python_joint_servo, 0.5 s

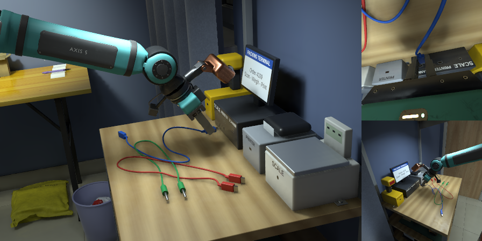R joints 0 7 104 1 37 -1, 826 1 881, 53 1 -85, 0 100 1, 17. Camera 500 -1044 1338, 22 90 -37, 96 -27 -9
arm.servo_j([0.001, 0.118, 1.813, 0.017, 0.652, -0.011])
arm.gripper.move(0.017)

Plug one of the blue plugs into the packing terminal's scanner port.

arm.servo_j([-0.001, 0.138, 1.801, -0.027, 0.644, 0.052])
arm.gripper.move(0.009)
